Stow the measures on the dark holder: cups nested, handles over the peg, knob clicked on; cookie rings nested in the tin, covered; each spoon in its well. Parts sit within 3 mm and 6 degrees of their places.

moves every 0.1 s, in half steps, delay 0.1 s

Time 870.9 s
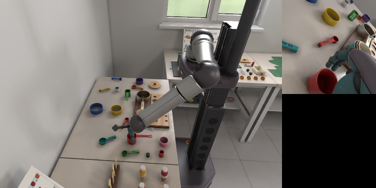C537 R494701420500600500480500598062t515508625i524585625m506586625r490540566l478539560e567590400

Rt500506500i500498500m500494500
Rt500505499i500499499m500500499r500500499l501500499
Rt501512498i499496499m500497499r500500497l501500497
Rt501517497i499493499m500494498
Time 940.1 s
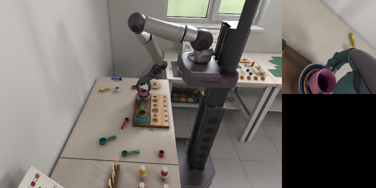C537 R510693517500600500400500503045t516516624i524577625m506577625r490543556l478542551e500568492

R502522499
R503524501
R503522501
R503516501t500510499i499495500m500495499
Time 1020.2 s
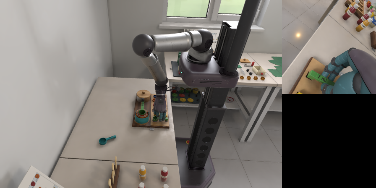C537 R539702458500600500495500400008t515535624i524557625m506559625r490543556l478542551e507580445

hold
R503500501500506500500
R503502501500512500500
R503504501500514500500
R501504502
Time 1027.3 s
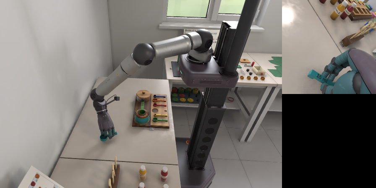C537 R464701424500600500546500411008t515535624i524557625m507558625r490540561l479540555e509586442

R606424579500520500500
R614434587500522500500i499495499r500501498l500501498
R620446590502522499500
R624456593502522499500
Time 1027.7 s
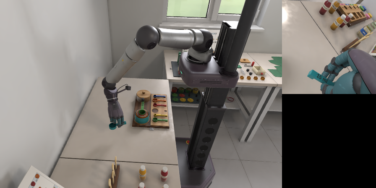C537 R478689434499600499537500407008t515535624i524558625m507558625r490540558l479540553e512567441

R626466594501524497500i499495498m499495498r499501499l500501499
R627472596499524498500
R627478596499524498500
R627484596500524500500r500501499l500501499e490476538
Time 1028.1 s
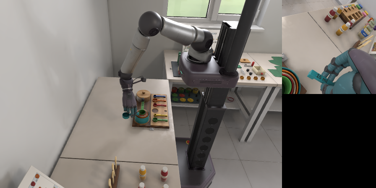C537 R494684447499600500527500404008t515535624i524557625m506558625r490541557l478541552e514555445

R627490596502524499500
R627496596502524499500
R627502596502524499500
R626510594499524498500
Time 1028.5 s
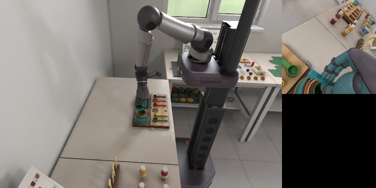C537 R515682463499600500513500401008t515535624i524558625m506558625r490542556l478542551e512552452

R616536586500522500500e442582577
R601564575500520500500e439616579
R577588558502516499500e448636570
R556598542
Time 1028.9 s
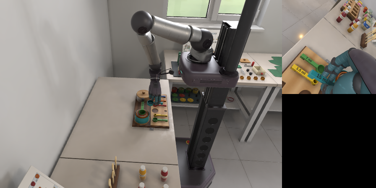C537 R533686476499600499500499400008t515535624i524558625m506558625r490542556l478542551e504562463

R535588525500506500500
R520570513
R510544506500502500500
hold
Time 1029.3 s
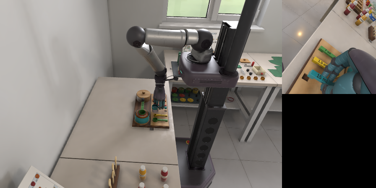C537 R539700481500600500496500400008t515535624i524558625m506558625r490542556l478542551e499580471

hold
hold
hold
hold
R502502499
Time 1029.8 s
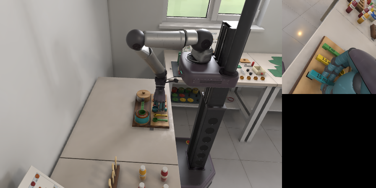C537 R540702482500600500495500400008t515535624i524558625m506558625r490542556l478542551e498583472

R502504499
R502506499
R502504499500502500500
R502506499
R503506501t501508498i499496499m500496499r500501500
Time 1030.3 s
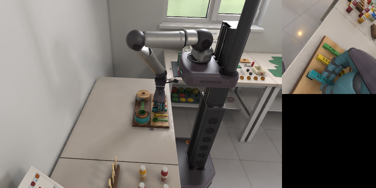C537 R540703481500600500495500400008t515535624i524558625m506558625r490542556l478542551e498583472

Rt500503499i500499499m500499499
R501502502t500499500i500501500m500501500r500499500
Rt500497500i500503500m500503500r500499500
Rt500495500i500505500m500505500
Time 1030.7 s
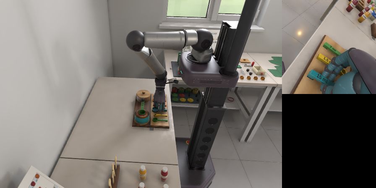C537 R540704481500600500494500400010t515534624i524558625m506559625r490543556l478542551e498584472

Rt500492500i500508500m500508500r500499504l500498503
Rt500495500i500506500m500506500l501497505
Rr500499507l500499503
Rl501499505
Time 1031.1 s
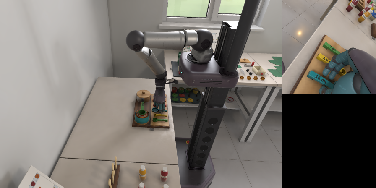C537 R540704481500600500494500400024t515527624i524566625m506566625r490541559l478540553e498584472

Rr500500504
Rr500500502l501499504
Rr500500502
hold
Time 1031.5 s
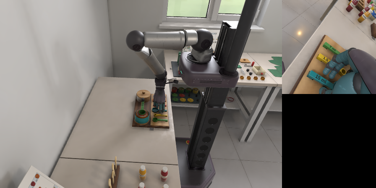C537 R540704481500600500494500400025t515527624i524567625m506567625r490540565l479539559e498584472

hold
R503482501
R503462501t500494500i500507500m500507500
R503434501t500482500i500519500m500518500
R501412502t500471500i500529500m500529500e514416482
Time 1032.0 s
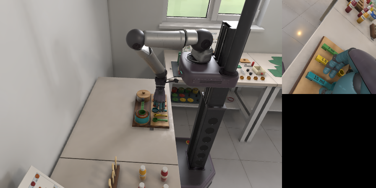C537 R540702481500600500494500400027t515526624i524568625m506568625r490540566l479539559e498582472

R496390506t500470500i500531499m500531500e523392478
R488378512500504500500m500522499e531376482
R467384532500514500500t500488498m500511499e533378499
R442400551498524501500e530392516
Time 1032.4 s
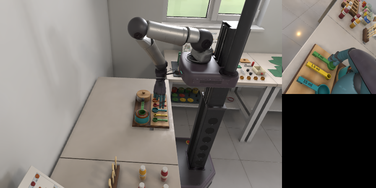C537 R539685482500600500494500400096t515491624i524605625m506604625r490540566l479539559e501568469

R421422570498532501500t500497499
R405440582500538500500
R399452590500540500500
R396456591500542500500
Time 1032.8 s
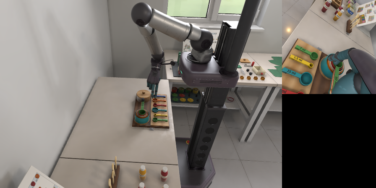C537 R527673492500600500478500403096t515488623i524605624m506606625r490540566l479539559e505553473

R396458591500542500500
R398460588500540500500e510478533
R408464581500538500500e506484526
R419468571500532500500
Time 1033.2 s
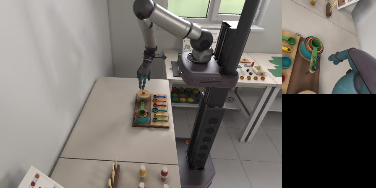C537 R511667505500600500457500410096t515488623i524605624m506606625r490540566l479539559e507547479

R436474556500526500500
R452480543501520502500
R471488528
hold
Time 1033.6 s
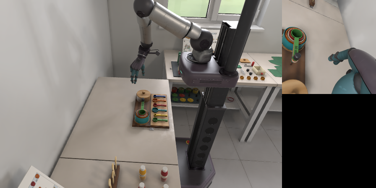C537 R501663514500600499445500416096t515488623i524605624m506606625r490540566l479539559e508546482

hold
hold
hold
R502498499
